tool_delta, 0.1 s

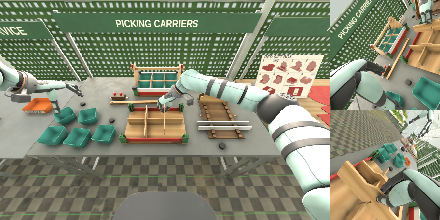R -2 441 385, -3 100 3, -100 -3 -6, 1, tips 13 33 105, 18 47 106, 3 47 106. L -360 305 306, 0 100 -1, -34 -1 -94, 81, tips 13 10 103, 18 -89 104, 3 -90 105. Base. Head 0 42. Camera 578, 0 75 66, 100 0 0

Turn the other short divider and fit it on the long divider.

R500499503500500500499t501512496i499493498m500496498 L500500500 B500500500
